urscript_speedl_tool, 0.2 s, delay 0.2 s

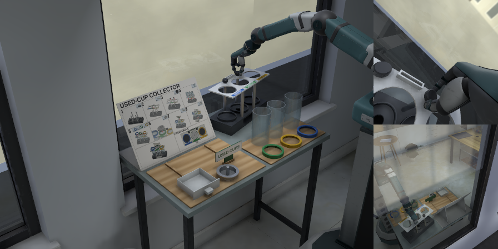R 230 852 1996, 0 100 0, -63 0 77, 11, tips 15 27 125, 15 62 125, 7 44 69. Base. Camera 1077, -1 50 87, 100 3 0

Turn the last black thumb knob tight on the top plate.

speedl(in_tool([0.000, 0.000, 0.000, 0.00, 0.00, 0.00]), a=5)
rq_move(208)
set_thumb([-0.026, -0.001, 0.003])
set_index([0.030, 0.001, 0.001])
set_middle([0.000, 0.000, 0.000])
set_base([0.000, 0.000, 0.00])
